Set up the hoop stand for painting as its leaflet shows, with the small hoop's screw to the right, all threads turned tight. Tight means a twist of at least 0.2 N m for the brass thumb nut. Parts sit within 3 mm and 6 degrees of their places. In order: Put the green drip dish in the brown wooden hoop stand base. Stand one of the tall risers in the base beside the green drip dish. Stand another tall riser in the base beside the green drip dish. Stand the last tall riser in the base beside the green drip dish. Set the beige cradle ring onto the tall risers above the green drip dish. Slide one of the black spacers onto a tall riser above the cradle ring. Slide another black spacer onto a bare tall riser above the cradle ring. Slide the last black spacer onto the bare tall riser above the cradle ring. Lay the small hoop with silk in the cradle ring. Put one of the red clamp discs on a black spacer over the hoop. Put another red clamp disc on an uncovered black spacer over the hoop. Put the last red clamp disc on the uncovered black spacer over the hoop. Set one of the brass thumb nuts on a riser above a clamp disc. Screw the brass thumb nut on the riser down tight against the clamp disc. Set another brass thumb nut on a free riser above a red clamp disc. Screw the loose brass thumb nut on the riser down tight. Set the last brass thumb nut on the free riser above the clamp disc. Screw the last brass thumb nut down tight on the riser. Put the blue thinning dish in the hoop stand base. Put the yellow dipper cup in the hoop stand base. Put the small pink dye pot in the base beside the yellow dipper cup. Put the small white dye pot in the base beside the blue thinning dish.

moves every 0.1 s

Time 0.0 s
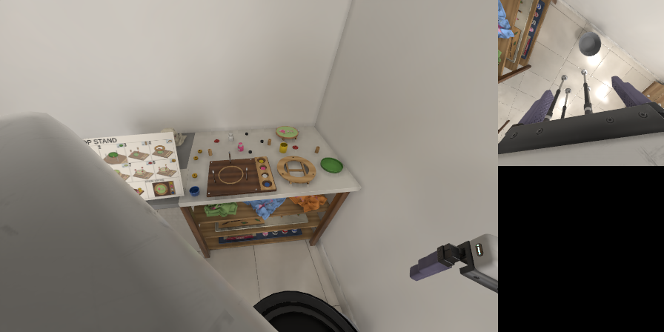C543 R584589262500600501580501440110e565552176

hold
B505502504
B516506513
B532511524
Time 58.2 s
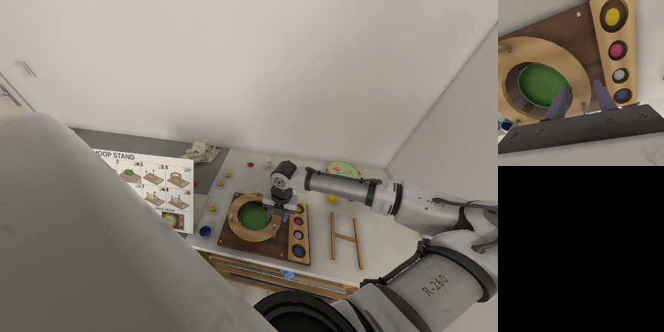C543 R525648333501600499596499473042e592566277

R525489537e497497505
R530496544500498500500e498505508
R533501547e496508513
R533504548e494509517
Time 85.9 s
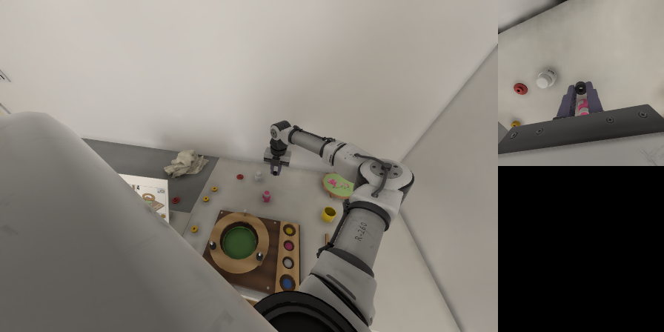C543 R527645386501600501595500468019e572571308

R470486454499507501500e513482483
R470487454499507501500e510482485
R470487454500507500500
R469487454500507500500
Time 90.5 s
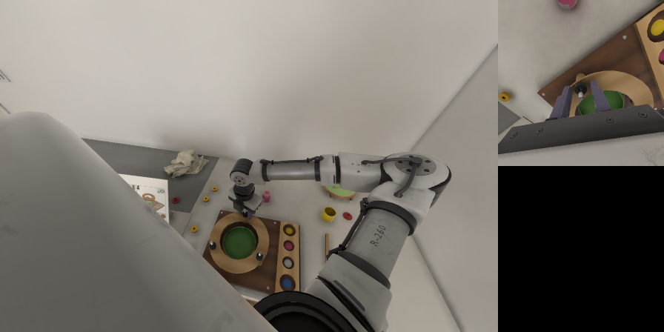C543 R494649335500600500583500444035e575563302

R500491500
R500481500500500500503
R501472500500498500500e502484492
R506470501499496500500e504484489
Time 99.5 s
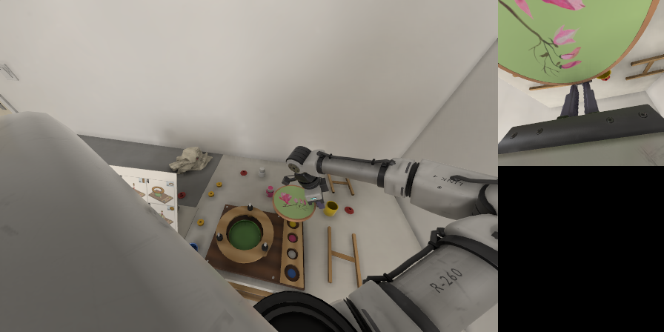C543 R565636337549587491518500598011e588552276

hold
hold
hold
R493500496
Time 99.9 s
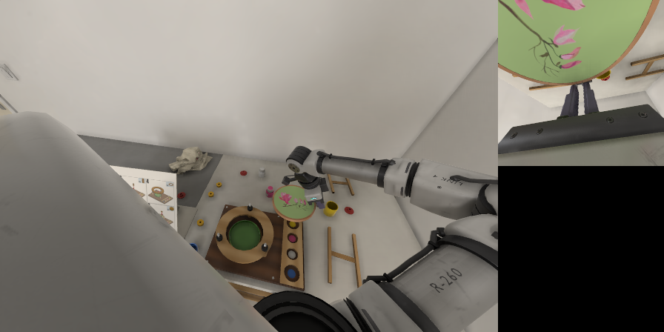C543 R565636337549586491518500598011e588552276

R483499491
R469499485
R458499481500501501500e492497514
R451499477e490497518
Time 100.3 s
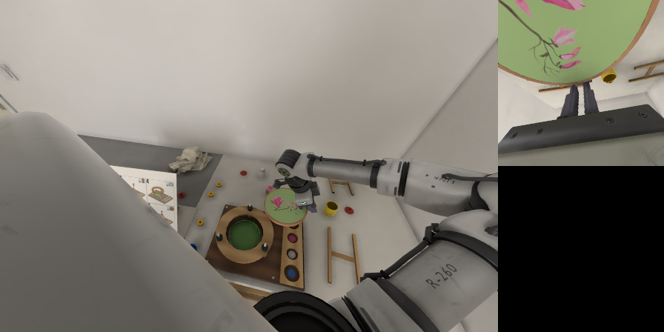C543 R554635332549587491518500598011e587551279

R450499476e488498522
R450499475e486501525
R451500475499501500500e483502529
R453503477e481504531
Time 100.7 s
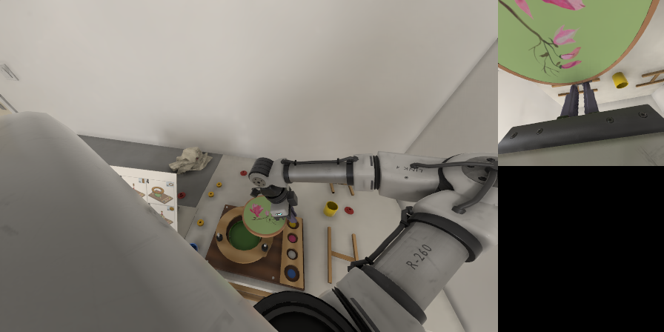C543 R535635322549586491519500598011e581551289

R457507479e479506532
R466512483500501501500
R477515489
R489516495
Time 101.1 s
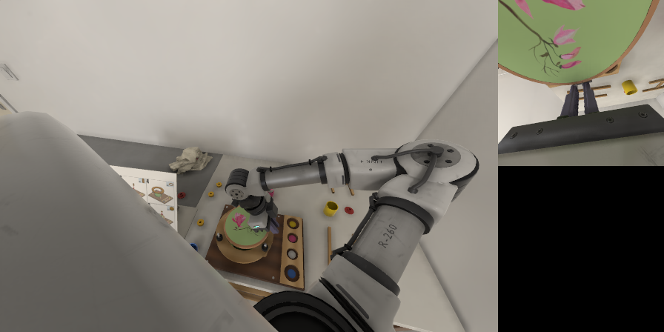C543 R521639314549587490520500598011e574554300

R496514498
R500509500
hold
hold
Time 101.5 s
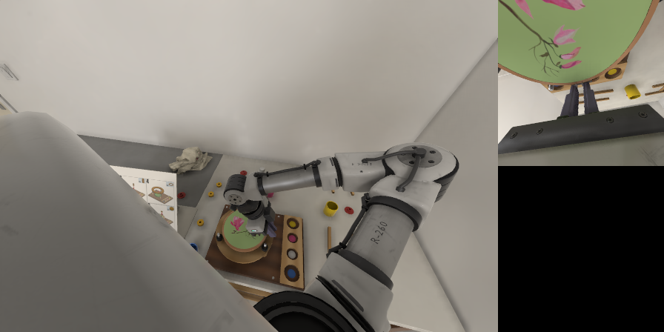C543 R520643314549587490520500598011e573557302

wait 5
R499501501
R499503501
R499505501
R500505500
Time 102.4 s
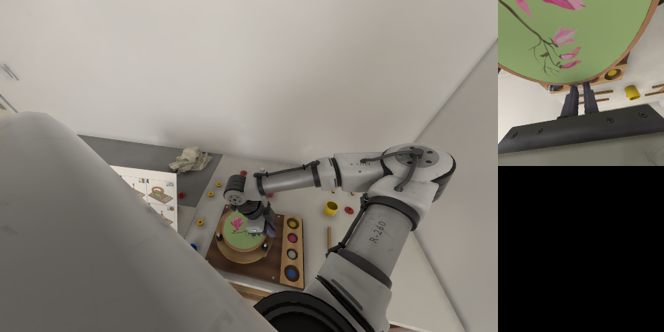C543 R520644314549587490520500598011e573558303

R500505500
R500506500
R500506500
R500505500
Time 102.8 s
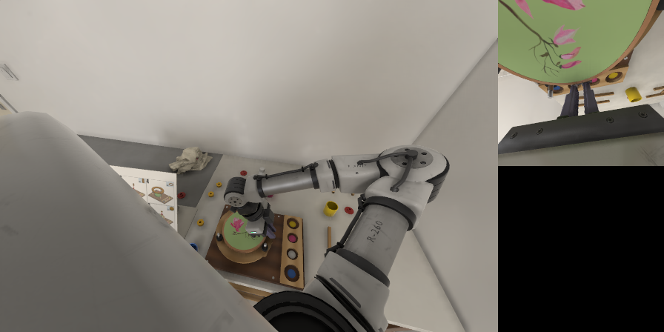C543 R520646314549587490520500598011e573560303

R500505500
R500506500
R500506500
R500504500
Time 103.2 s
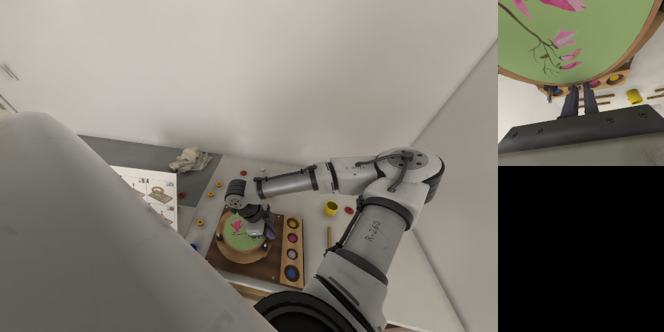C543 R520648314549587490520500598011e573561304

R500502500
hold
hold
hold
R500501500500500500515
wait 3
